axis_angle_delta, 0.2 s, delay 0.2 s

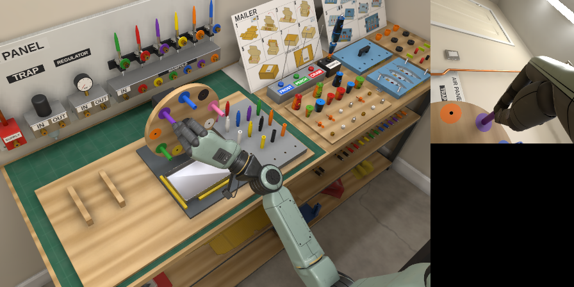R 329 -607 1061, 32 -95 5, 66 26 70, 0, tips 15 48 149, 23 60 150, 8 52 80, -13 51 70. Base. Camera 517 27 1732, -28 -61 -74, -92 39 3

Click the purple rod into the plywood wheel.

position: -0.2 0.6 0.0; rotation: -0.15 0.87 -0.48 0.1; gripper: 1.3; thumb: 0.4 -1.6 0.0; index: -0.3 2.1 0.1; middle: 0.0 0.0 0.9; ring: 0.0 -0.2 0.8
base: 0.0 0.0 0.0
